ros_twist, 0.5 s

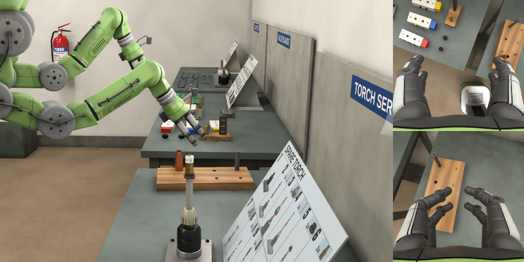R 609 -122 965, 58 -4 -81, -5 -100 1, 23, tips 18 -20 147, 18 19 147, -18 19 147, -18 -20 147. L 535 274 1095, 46 0 -89, 0 -100 0, 126, tips 18 74 147, 18 -74 147, -18 -74 147, -18 74 147. Base. Camera 177 -1447 1363, 30 92 -26, 95 -31 1

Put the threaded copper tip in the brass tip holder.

right_twist: {linear: {x: 0.021, y: 0.066, z: -0.165}, angular: {x: 0.00, y: 0.01, z: 0.19}}
right_gripper: {position: 0.023}
right_thumb: {thumb_x: 0.000, thumb_y: 0.000, thumb_z: 0.000}
right_index: {index_x: 0.000, index_y: 0.000, index_z: 0.000}
right_middle: {middle_x: 0.000, middle_y: 0.000, middle_z: 0.000}
right_ring: {ring_x: 0.000, ring_y: 0.000, ring_z: 0.000}
left_twist: {linear: {x: 0.000, y: 0.000, z: 0.000}, angular: {x: 0.00, y: 0.00, z: 0.00}}
left_gripper: {position: 0.126}
left_thumb: {thumb_x: 0.000, thumb_y: 0.000, thumb_z: 0.000}
left_index: {index_x: 0.000, index_y: 0.000, index_z: 0.000}
left_middle: {middle_x: 0.000, middle_y: 0.000, middle_z: 0.000}
left_ring: {ring_x: 0.000, ring_y: 0.000, ring_z: 0.000}
cmd_vel: {linear: {x: 0.000, y: 0.000}, angular: {z: 0.000}}
